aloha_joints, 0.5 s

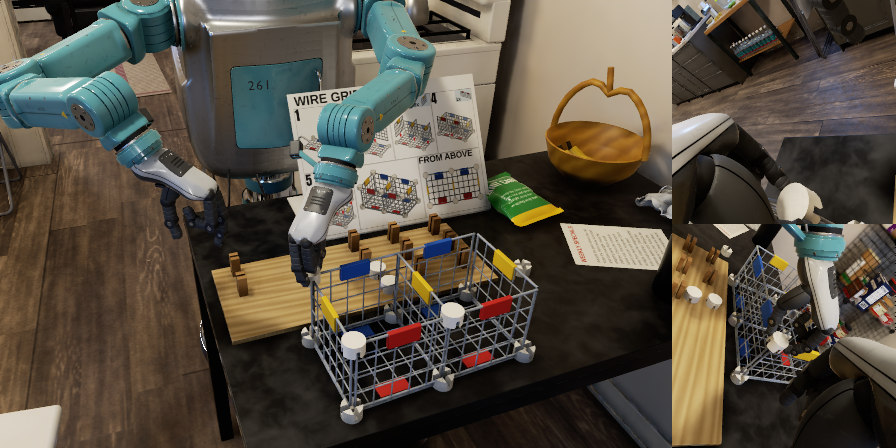R joints 83 53 -64 91 92 -67 -21, 577 -243 200, 1 -1 -100, 59 81 0, 34, tips 15 13 125, 15 81 125, 6 44 74. L joints 92 -6 -82 44 72 -52 9, 653 -94 145, 0 -1 -100, -74 67 -1, 15, tips 15 -24 124, 15 -64 125, 6 -45 62. Torso joints 234. Camera 1319 -299 681, -79 29 -54, 34 94 0
[1.603, -0.105, -1.437, 0.765, 1.257, -0.914, 0.161, 0.16, 0.015, -0.024, 0.124, 0.015, -0.064, 0.125, 0.006, -0.045, 0.062, 1.453, 0.923, -1.110, 1.582, 1.601, -1.174, -0.374, 0.35, 0.015, 0.013, 0.125, 0.015, 0.081, 0.125, 0.006, 0.044, 0.074, 0.234]

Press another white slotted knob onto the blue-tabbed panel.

[1.617, -0.101, -1.431, 0.775, 1.263, -0.941, 0.164, 0.19, 0.015, -0.023, 0.124, 0.015, -0.067, 0.125, 0.006, -0.045, 0.062, 1.447, 0.913, -1.115, 1.588, 1.588, -1.164, -0.359, 0.35, 0.015, 0.013, 0.125, 0.015, 0.081, 0.125, 0.006, 0.043, 0.073, 0.234]
